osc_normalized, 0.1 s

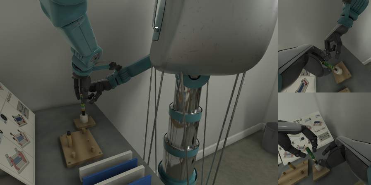R 396 -10 881, 5 89 -46, 100 -6 0, 9, tips 15 30 124, 15 64 125, 7 43 74. L 396 38 914, 6 -4 -100, -65 76 -7, 25, tips 15 -27 124, 24 -67 126, 7 -67 125. Base. Camera 136 626 1157, 7 -94 -33, -100 -9 3

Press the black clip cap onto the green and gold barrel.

[0.000, 0.000, 0.000, 0.000, 0.000, 0.000, 0.81, 0.000, 0.000, 0.000, 0.000, 0.000, 0.000, 0.000, 0.000, 0.000, -0.001, 0.016, 0.057, 0.000, 0.000, 0.000, 0.48, 0.000, 0.000, 0.000, 0.000, 0.000, 0.000, 0.000, 0.000, 0.000, 0.000, 0.000, 0.000]
